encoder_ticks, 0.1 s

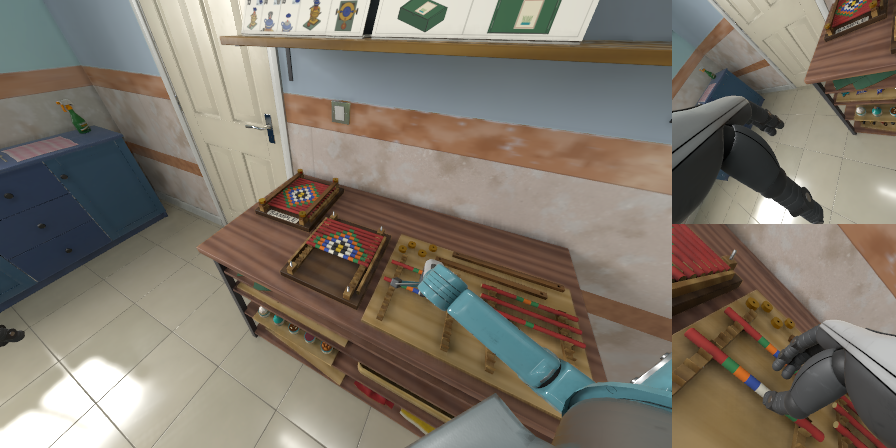R joints -6 34 -6 120 -9 -85 69, 391 -409 864, 8 -10 -99, 64 -76 13, 27, tips 15 26 124, 24 68 125, 6 67 125. L joints 119 93 -104 142 68 -73 52, 367 336 1105, 0 0 -100, -100 0 0, 96, tips 15 12 123, 21 -106 124, 4 -106 125. Torso joints 367. Base. Head -22 41. Camera 127 -31 1431, 70 -28 -65, -37 -93 0
1982,2439,1975,3411,1946,1080,2831,27,15,26,124,24,68,125,6,67,125,3398,3111,859,3669,2821,1218,2643,96,15,12,123,21,-106,124,4,-106,125,367,0,0,2048,1801,2513

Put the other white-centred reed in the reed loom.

1981,2437,1973,3407,1943,1084,2833,25,15,28,124,24,65,125,6,65,125,3398,3111,859,3669,2821,1217,2643,96,15,12,123,21,-106,124,4,-106,125,367,0,0,2048,1802,2512
